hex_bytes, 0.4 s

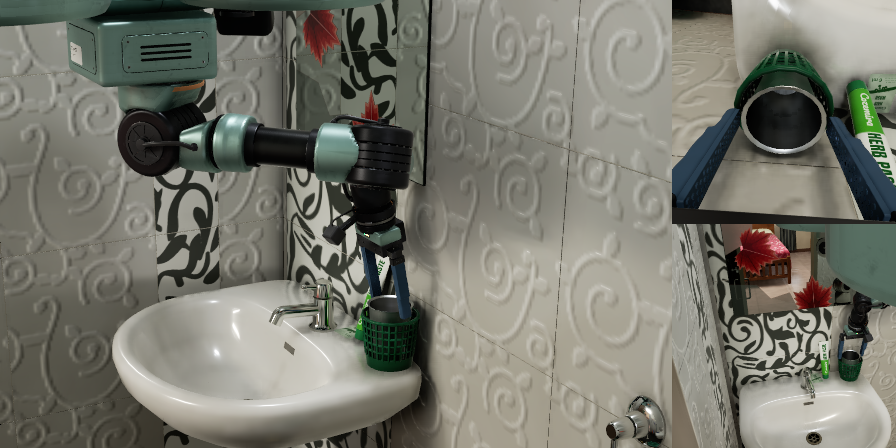R 94 661 1700, 18 98 10, -48 0 88, 80. Camera 1633, 0 30 95, 100 -1 0

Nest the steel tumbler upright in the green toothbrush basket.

80B7FB530800800800000
